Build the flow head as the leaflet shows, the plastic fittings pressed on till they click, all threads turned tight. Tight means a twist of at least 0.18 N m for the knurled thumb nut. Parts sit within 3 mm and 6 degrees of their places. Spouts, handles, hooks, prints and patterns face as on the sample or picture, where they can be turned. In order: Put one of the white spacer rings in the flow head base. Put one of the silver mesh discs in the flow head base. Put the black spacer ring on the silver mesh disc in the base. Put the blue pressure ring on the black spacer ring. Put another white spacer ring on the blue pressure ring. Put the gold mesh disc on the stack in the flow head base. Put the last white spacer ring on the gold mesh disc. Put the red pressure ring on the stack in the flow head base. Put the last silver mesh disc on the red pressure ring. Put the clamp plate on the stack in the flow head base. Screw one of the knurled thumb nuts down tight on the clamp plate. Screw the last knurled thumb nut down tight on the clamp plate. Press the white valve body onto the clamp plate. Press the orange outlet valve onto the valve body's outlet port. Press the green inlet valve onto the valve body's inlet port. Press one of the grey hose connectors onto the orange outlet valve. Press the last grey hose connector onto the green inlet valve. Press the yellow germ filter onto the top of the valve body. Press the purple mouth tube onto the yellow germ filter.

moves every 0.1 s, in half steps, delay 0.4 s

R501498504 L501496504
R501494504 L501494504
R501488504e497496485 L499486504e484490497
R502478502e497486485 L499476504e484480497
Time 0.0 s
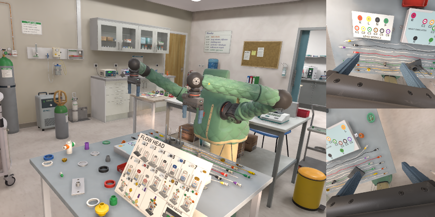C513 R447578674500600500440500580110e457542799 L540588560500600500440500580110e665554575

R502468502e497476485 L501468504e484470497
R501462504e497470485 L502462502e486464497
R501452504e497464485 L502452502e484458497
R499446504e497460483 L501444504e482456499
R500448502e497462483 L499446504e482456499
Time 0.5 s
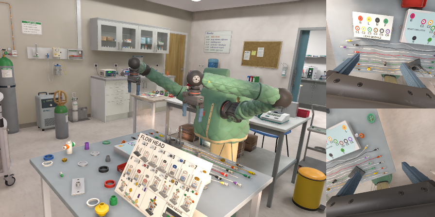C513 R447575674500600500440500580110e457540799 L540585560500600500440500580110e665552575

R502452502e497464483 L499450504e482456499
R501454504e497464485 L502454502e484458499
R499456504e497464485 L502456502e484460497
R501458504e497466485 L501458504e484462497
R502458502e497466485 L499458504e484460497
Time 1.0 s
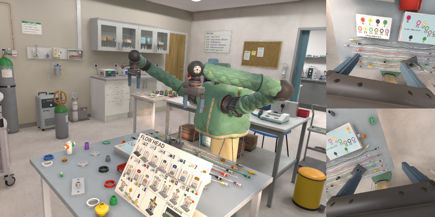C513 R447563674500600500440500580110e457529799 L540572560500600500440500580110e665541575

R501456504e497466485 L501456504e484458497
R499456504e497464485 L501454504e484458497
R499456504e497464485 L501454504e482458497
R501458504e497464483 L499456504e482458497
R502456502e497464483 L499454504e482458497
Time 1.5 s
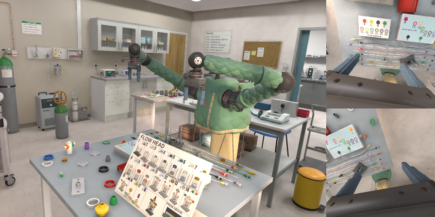C513 R447552674500600500440500580110e457517799 L540563560500600500440500580110e665530575

R502454502e497464483 L501454504e482458497
R501454504e497464483 L502454502e484458497
R501456504e497464485 L502454502e484458499
R501460504e495468485 L501458504e482460497
R499454504e495464483 L501452504e482456497
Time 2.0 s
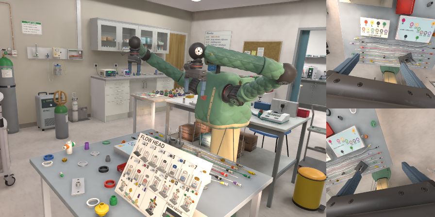C513 R447540674500600500440500580110e457506799 L540550560500600500440500580110e665519575

R499454504e497462483 L501452504e482456497
R501454504e497462483 L501454504e482456499
R501456504e497464483 L501456504e482458499
R501458504e497466483 L499456504e482458497
R501462504e495466483 L499460504e482460497
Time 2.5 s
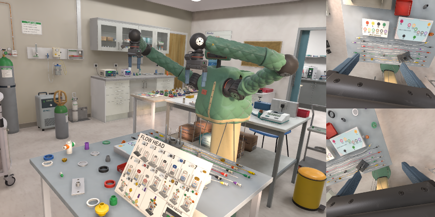C513 R447528674500600500440500580110e457494799 L540538560500600500440500580110e665507575

R501468504e495468485 L501466504e482462497
R501476504e495478485 L501476504e482472497
R501486504 L501484504
hold
hold
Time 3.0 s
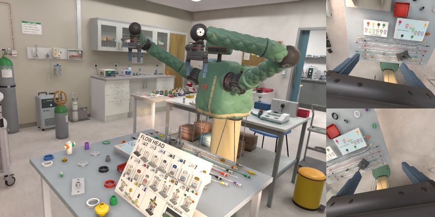C513 R447518674500600500440500580110e457483799 L540528560500600500440500580110e665496575

hold
hold
hold
B500499501
B500496503
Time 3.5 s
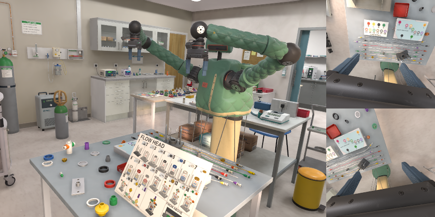C513 R447516674500600500440500580110e457480799 L540526560500600500440500580110e665492575

L499496504 B500493507
B500489511
B499484515
B499480519
B500477522
B500473525
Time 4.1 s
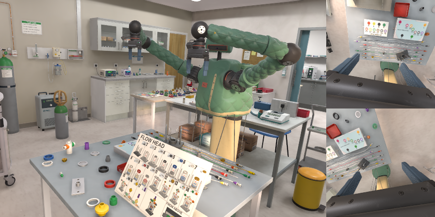C513 R447516673500600500440500580110e456480799 L542526560500600500440500580110e666492577

B500468530
B500466533
B500462537
B500459540
B500455543
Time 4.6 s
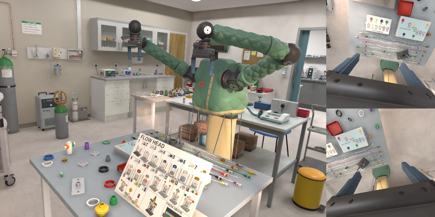C513 R447516669500600500434500575110e446480796 L550526564500600500434500575110e673492590

B500451546
B500450547
B500448550
B501444554
B501440557
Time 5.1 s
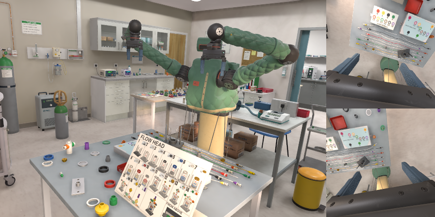C513 R448516662500600500425500566110e429480786 L563526570500600500425500566110e683492615

B501440558
B501438559
B501436560
B501434563
B502433565
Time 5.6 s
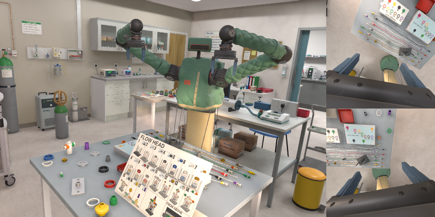C513 R452516651500600500413500549110e409480770 L584526586500600500413500549110e691492651

B502432565
B502430567
B501432565
B502429568
B502431566
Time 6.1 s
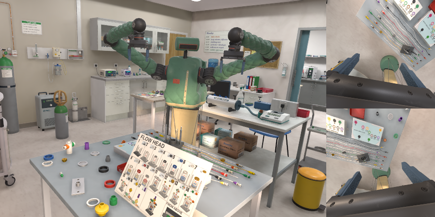C513 R458516641500600500404500527110e389480746 L601525607500600500404500527110e690492695

B502430567
B501429568
B501431566
B502431566
B502435562
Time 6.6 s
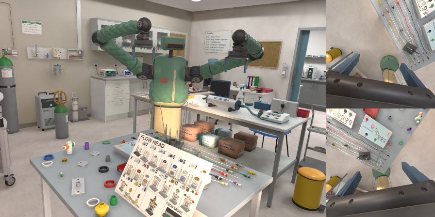C513 R466516631500600500400500505110e374480715 L613525631500600500400500505110e679492741

B501434563
B501435563
B501438560
B501438559
B501441556
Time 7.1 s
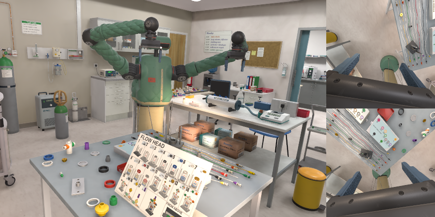C513 R477516624500600500402500480110e368480682 L620525660500600500402500480110e657492783

B501444554
B501446552
B501448549
B500452545
B500454544
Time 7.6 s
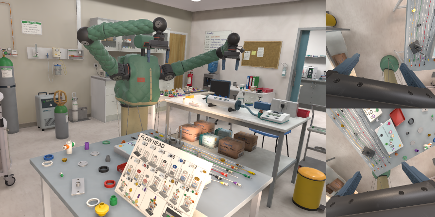C513 R491516620500600500410500457110e369480652 L620526690500600500410500457110e628492815

B500458540
B500461537
B500465534
B500468531
B500472527
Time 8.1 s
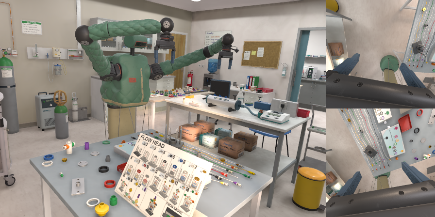C513 R500516618500600500419500441110e375479629 L615526710500600500419500441110e600492835

B500477522
B500480519
B500483516
B499488512
B499492508
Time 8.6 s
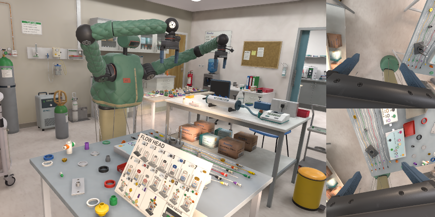C513 R507516618500600500427500432110e381479613 L609526724500600500427500431110e580492846

B500496504
B503495502
B508486503
B514474506
B519464508
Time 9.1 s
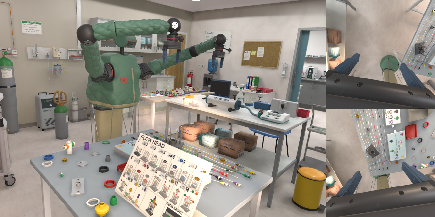C513 R510516619500600500431500428110e385479607 L606526730500600500431500428110e570492850

B522460509
B523460509
R499494508 B520464508
B514473505
B507486503
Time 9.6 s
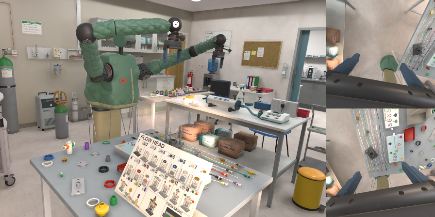C513 R510516611499600500432499426110e384480595 L604526723500600500432500426110e566491840

hold
hold
hold
hold
hold
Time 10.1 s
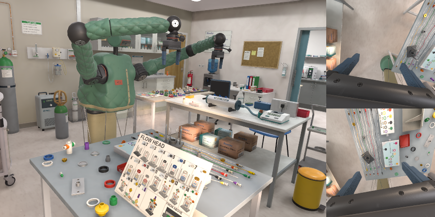C513 R509516593500600501434500425110e384479578 L600526708500600501434501425110e559493830

hold
hold
hold
hold
R487502494500504500500
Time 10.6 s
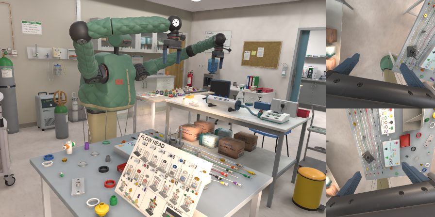C513 R510516595500600500434500425110e384480577 L601526710500600500434500425110e559492828

R474514473500508500500
R458524452500514500500
R446532439500518500500e463526481 L493496493
R431540424500524498500e447530478
R423542421500528498500e441536477
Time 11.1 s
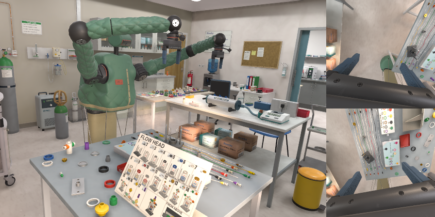C513 R509516595499600500433500426110e384480577 L601526711500600500434500425110e559492829

R419544418500528500500e439540479
R418548416500530500500e441544479
R420548414500530500500e442542483
R421548410500530500500e444542486
R421548412500528500500e447542488
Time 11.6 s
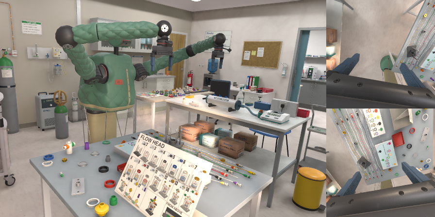C513 R494526577500600500420500439110e367487572 L600526709500600500434500425110e559492828

R417550411500530500500e447542490
R418548414498530500500e450540493
R418548414498530500500e456538494
R419548412500530500500e460540495
R420548414500528500500e464540495
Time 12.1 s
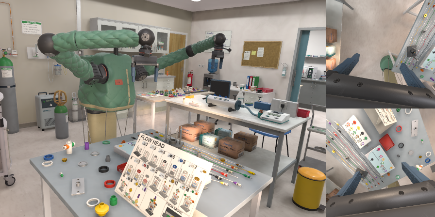C513 R473540554500600500407500464110e346498568 L601526710500600500434500425110e559492829

R422548415498528502500e468536498
R424546417498528502500e474530499
R430542426500526500500e480528498
R444532441500522500500e490520498
R457522458498516500500
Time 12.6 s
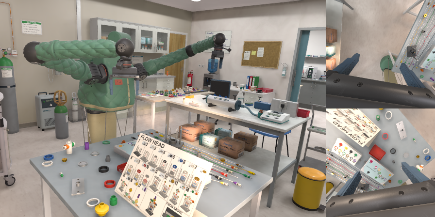C513 R453552532501600500401501488110e329509568 L600525710500600500434500425110e559492829

R473512473498510500500
R488504490
hold
hold
hold
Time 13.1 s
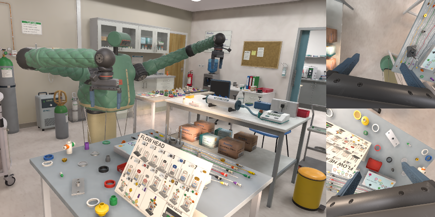C513 R435564512500600500401500511110e320517569 L600525709500600500434500425110e559492828

hold
hold
R497494504
R497492506
hold
